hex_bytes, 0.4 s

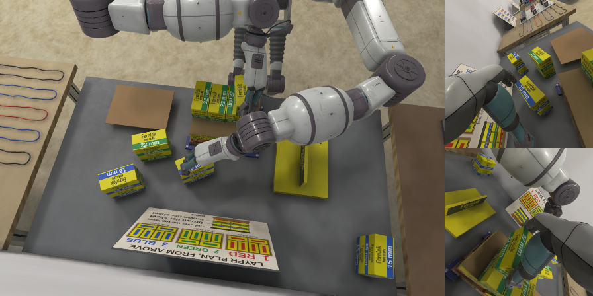R 78 792 512, -26 97 -1, 4 0 -100, 119, tips 21 -11 152, 30 133 151, 7 125 154. L -28 870 303, 0 100 0, 98 0 21, 119, tips 22 23 147, 30 -139 148, 6 -139 150. Camera 1037, 1 93 38, 100 -1 0

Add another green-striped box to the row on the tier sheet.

A757AB92986B8039841FB8008008008008008008008008008007FF800800800800000800800800800800800800800800
